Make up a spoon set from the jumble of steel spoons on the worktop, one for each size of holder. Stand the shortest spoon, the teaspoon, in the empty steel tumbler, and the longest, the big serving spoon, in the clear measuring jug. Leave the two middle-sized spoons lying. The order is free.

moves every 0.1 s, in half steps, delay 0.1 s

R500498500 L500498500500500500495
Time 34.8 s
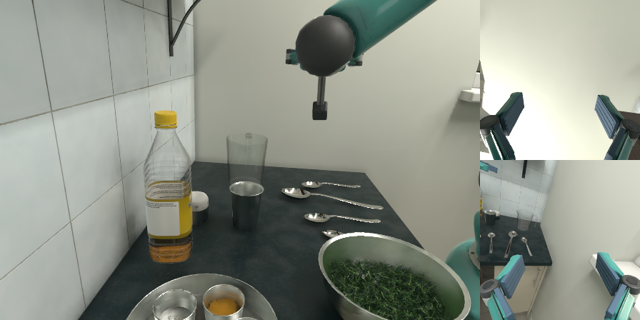C520 R687512440410507543538463585096e739466356 L541503408525507597403502525096e588463361

L505508497497506504500
L514526493492514511486
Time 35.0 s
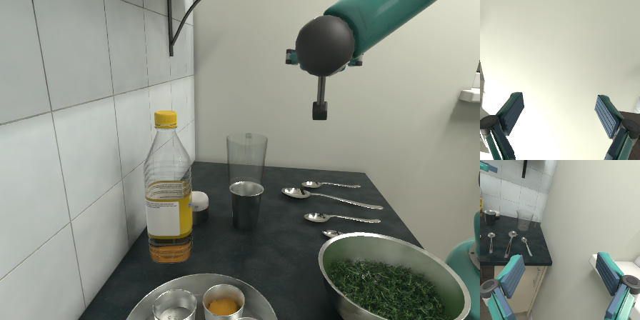C520 R687512440410507543538463585096e739466356 L541503408525507596403501525096e588463361

L523548488488524520500
L533564486482534527481
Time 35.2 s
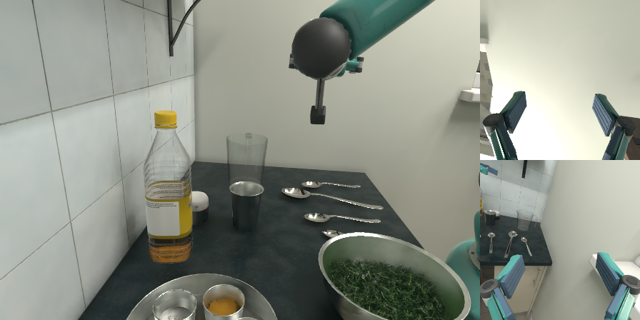C520 R687512440410507543538463585096e739466356 L543507407531512594405497532085e587463361

L538574483479540530500
L539580480479542533485
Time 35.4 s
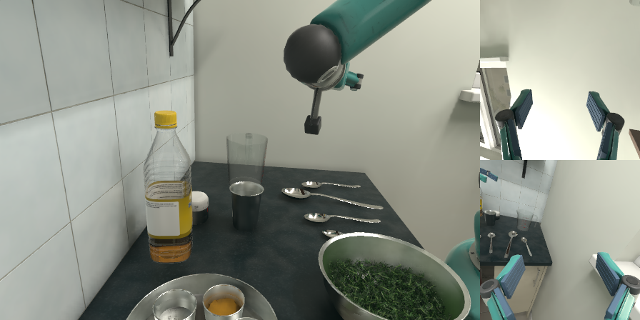C520 R687512440410507543538463585096e739466356 L547515406542523588411490545072e584464360

L540580478479542533500
L540580478479544533485
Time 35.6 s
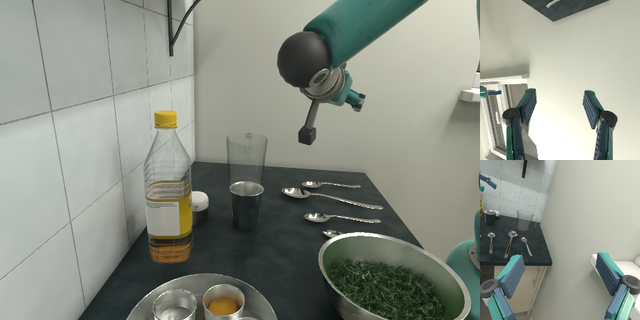C520 R687512440410507543538463585096e739466356 L551524404551535578421484559062e582465360

L538580478479544533500
L536580478479542533485
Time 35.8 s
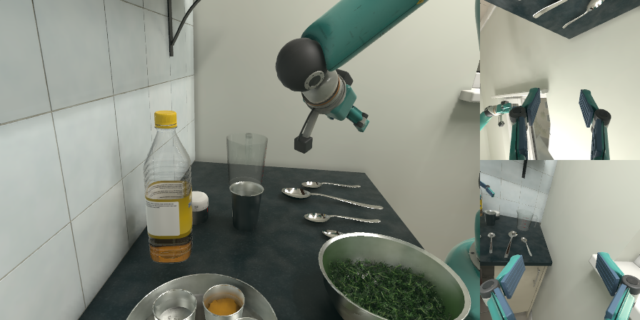C520 R687512440410507543538463585096e739466356 L556533402558547566434480573052e581465360

L537578475479542533500
L537578475479544533485
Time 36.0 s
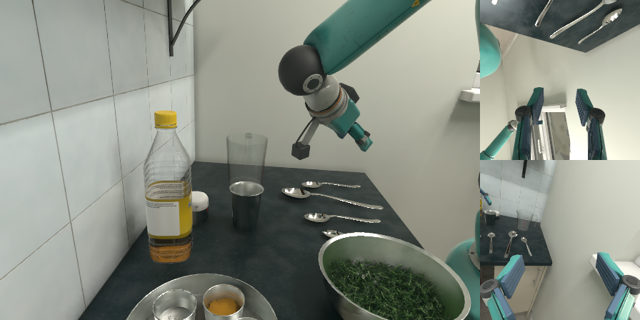C520 R687512440410507543538463585096e739466356 L560542399561559552449479584042e581465360

L535578476480544532500
L532578475481542534494
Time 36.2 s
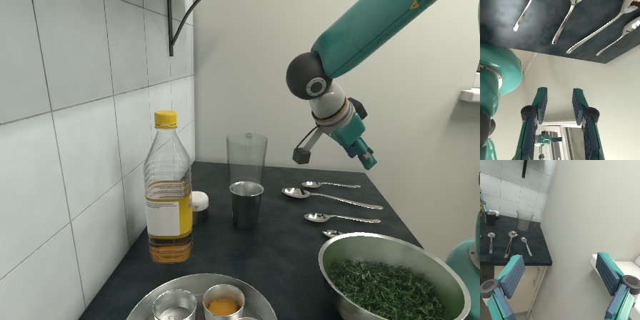C520 R687512440410507543538463585096e739466356 L564551397561570537467481592032e582465360

L532578475481542534500
L532578475481544534500
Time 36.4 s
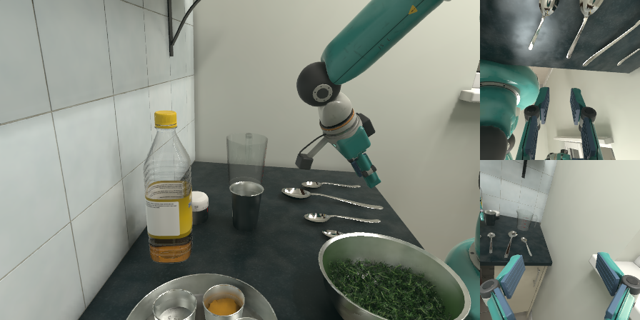C520 R687512440410507543538463585096e739466356 L567560394556580522484484597030e583464360

L529580474482542531500
L528582475484540530500
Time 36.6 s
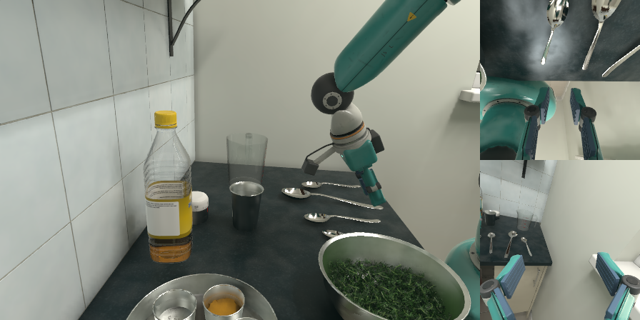C520 R687512440410507543538463585096e739466356 L570567392551586511498489599030e583464360

L523576479489534523500
L516562487494522514500
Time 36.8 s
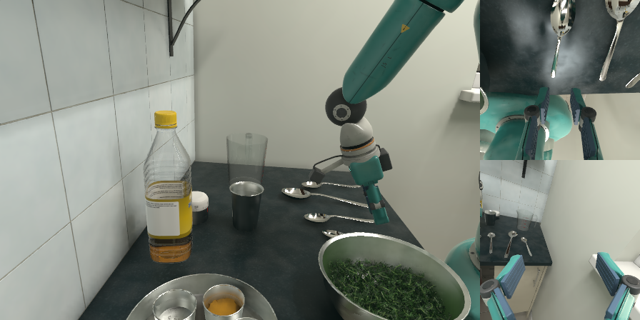C520 R687512440410507543538463585096e739466356 L574578389539592495518497598030e580465361

L508540494497510508500
L504516498499504503500
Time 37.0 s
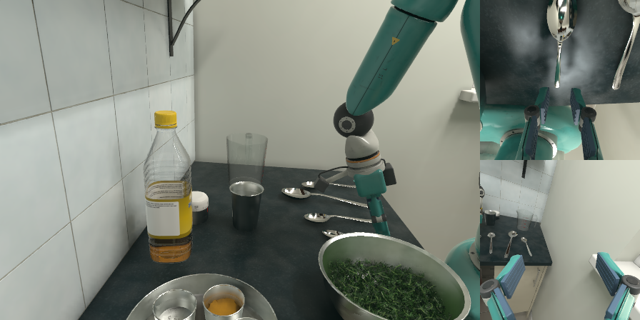C520 R687512440410507543538463585096e739466356 L576585388535593491524500597030e577467364

hold
hold
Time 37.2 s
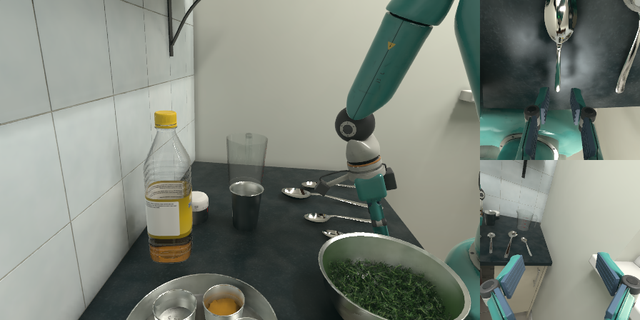C520 R687512440410507543538463585096e739466356 L576586388535593491525500597030e575468365

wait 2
L497496499
hold
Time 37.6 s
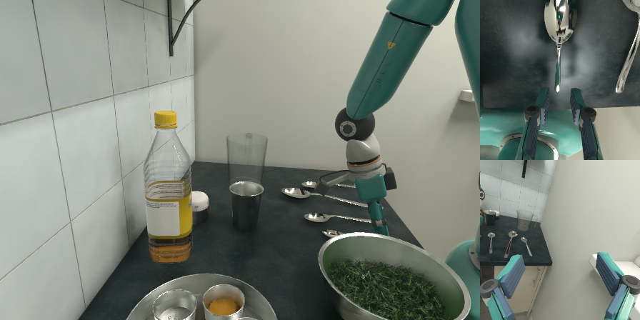C520 R687512440410507543538463585096e739466356 L576586388535593491525500597030e575468365

L499496498
hold
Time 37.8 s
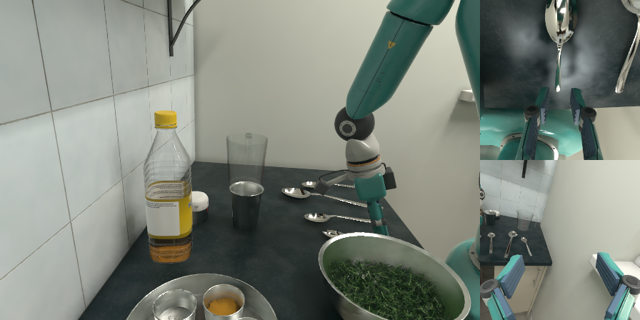C520 R687512440410507543538463585096e739466356 L575585387535593491525500597030e575468365

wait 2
L500500500
L500506500
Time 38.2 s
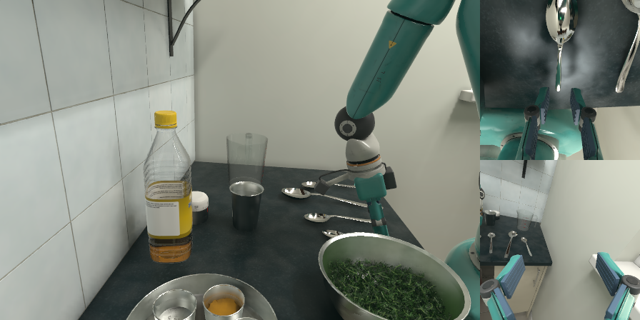C520 R687512440410507543538463585096e739466356 L575585387535593491525500597030e576468365

L501510497
L501510497
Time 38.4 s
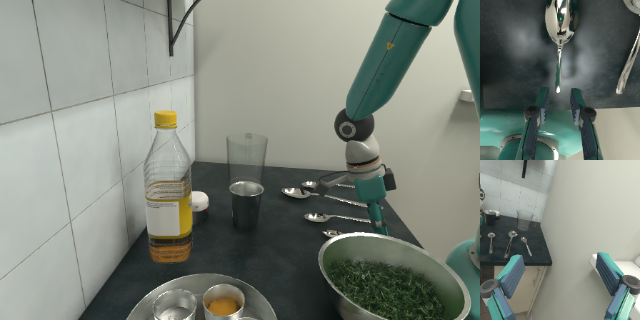C520 R687512440410507543538463585096e739466356 L576587387535593491525500597030e575468365

L499508498
L500508500
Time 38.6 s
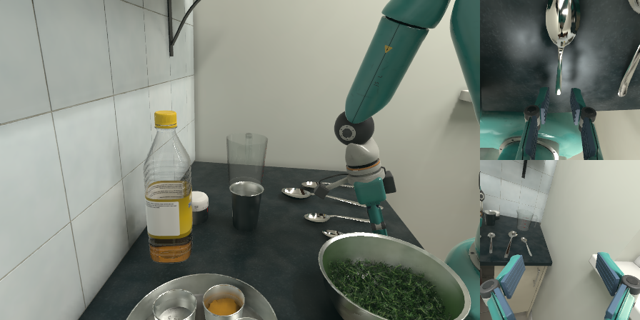C520 R687512440410507543538463585096e739466356 L576588387535593491525500597030e574469366

L500510500
L500510500
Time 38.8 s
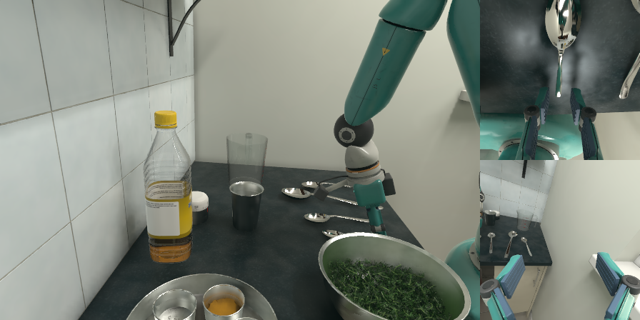C520 R687512440410507543538463585096e739466356 L576589387535593491525500597030e573469367

L499508498
L500508500
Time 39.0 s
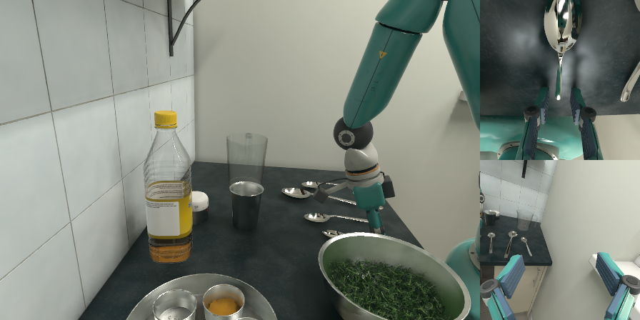C520 R687512440410507543538463585096e739466356 L576590387535593491525500597030e572470368

L500498500
hold
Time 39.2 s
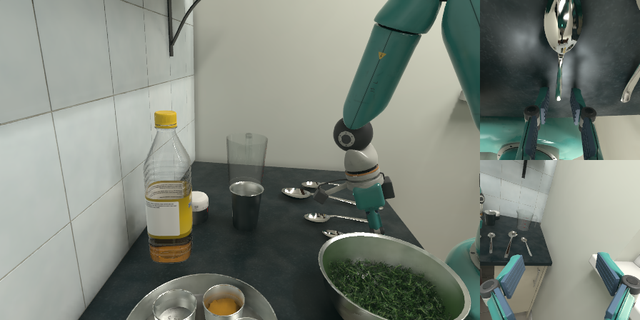C520 R687512440410507543538463585096e739466356 L576590387535593491525500597031e571470368

hold
hold
hold
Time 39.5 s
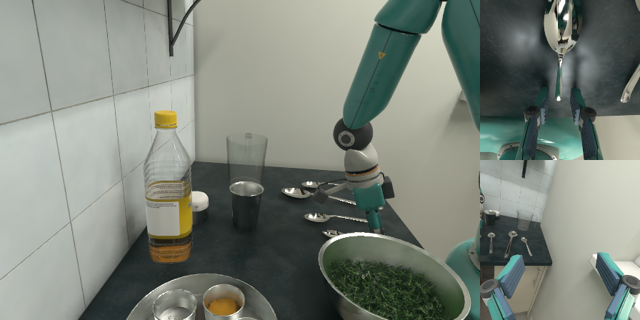C520 R687512440410507543538463585096e739466356 L575590387535593491525500597030e571470368

hold
L500498500500500500469
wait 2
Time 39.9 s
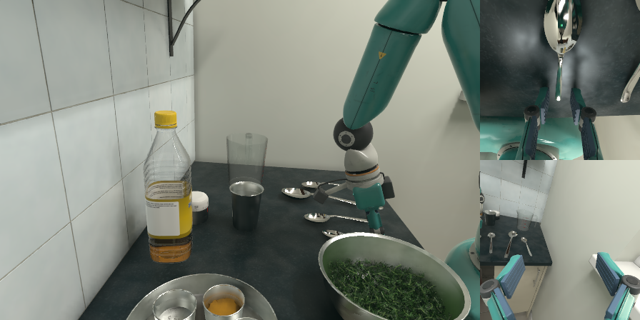C520 R687512440410507543538463585096e739466356 L576590387535593491525500597030e571470368

hold
hold
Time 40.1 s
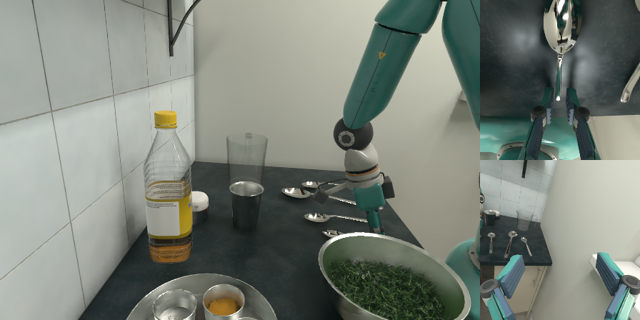C520 R687512440410507543538463585096e739466356 L576590387535593491525500597018e571470368

hold
L499498498500502500500
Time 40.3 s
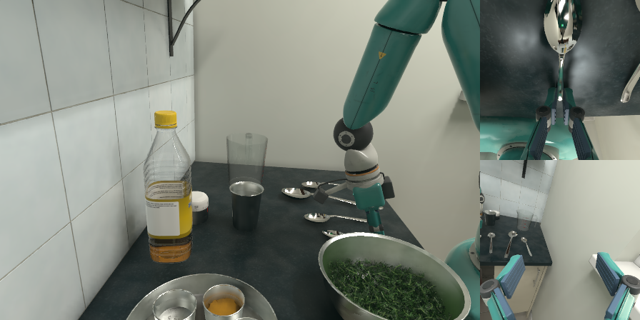C520 R687512440410507543538463585096e739466356 L576590387535593491525500597007e571470368

L496480500497506499500
L488454504495512498500
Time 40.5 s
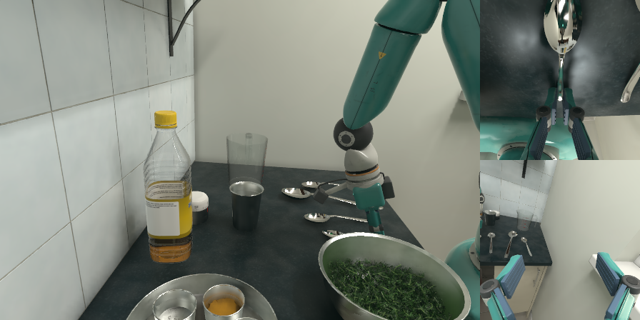C520 R687512440410507543538463585096e739466356 L576590387535593491525500597007e571470368

L473438505487524497500
L454436503479540497500
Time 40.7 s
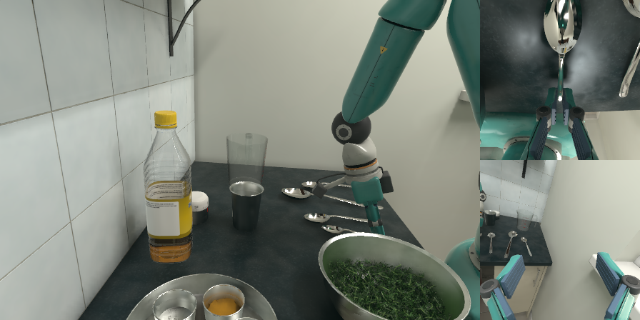C520 R687512440410507543538463585096e739466356 L574586388535593487530502595007e574469366

L439440504470550497500
L436446505464554500500
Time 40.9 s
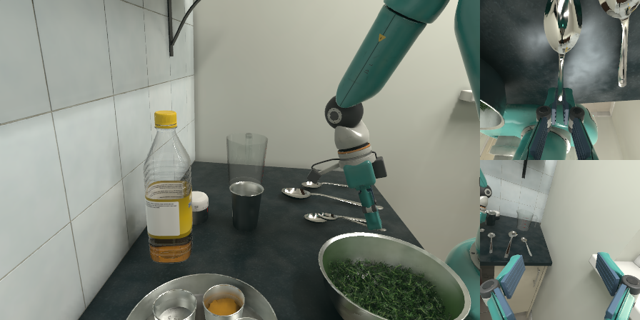C520 R687512440410507543538463585096e739466356 L570579388533591476543508590007e575468366

L436448505462554501500
L437448505462554501500
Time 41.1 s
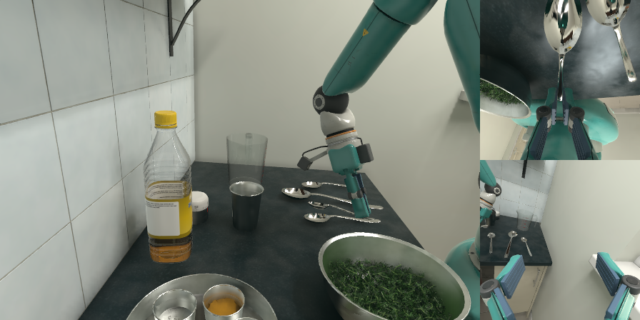C520 R687512440410507543538463585096e739466356 L563573388527587459560519578007e573470370

L437450505462556501500
L438450506462556501500
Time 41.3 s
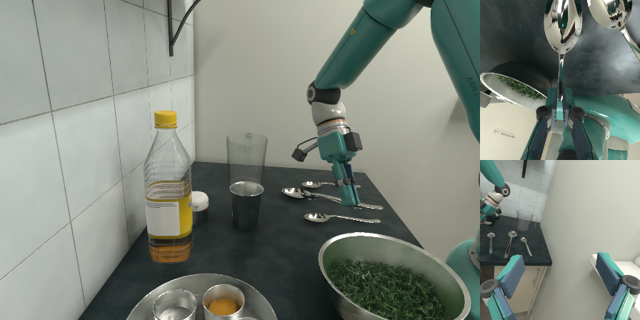C520 R687512440410507543538463585096e739466356 L556568389517580443573528562007e571472375

L437450507462554501500
L435450508462554501500
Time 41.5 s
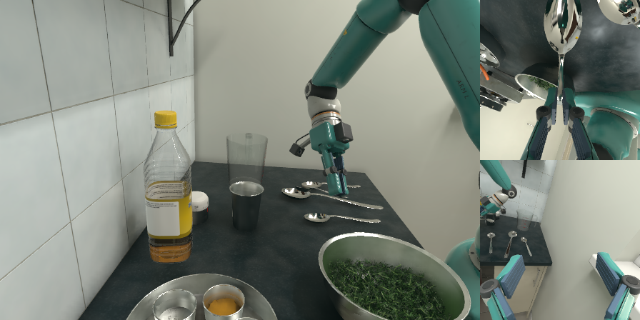C520 R687512440410507543538463585096e739466356 L549562389504572430584535541007e569474380

L433452509461554502500
L434452511461554502500
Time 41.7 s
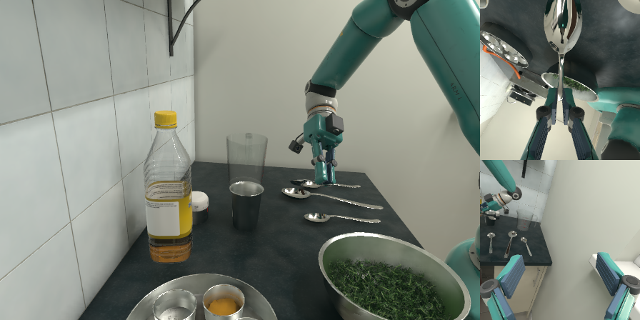C520 R687512440410507543538463585096e739466356 L542557390489562422590539519007e569475384

L435452513461554502500
L436452514461554502500
